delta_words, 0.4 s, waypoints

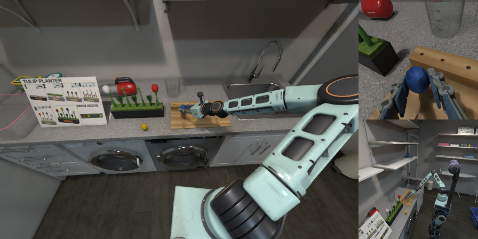R 30 569 570, -58 56 59, 71 0 70, 35. Base. Camera 651, 0 77 64, 100 0 0

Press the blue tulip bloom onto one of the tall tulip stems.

R left 87 up 112 near 27 tipnear 1 cw 2 close 8 B500500500
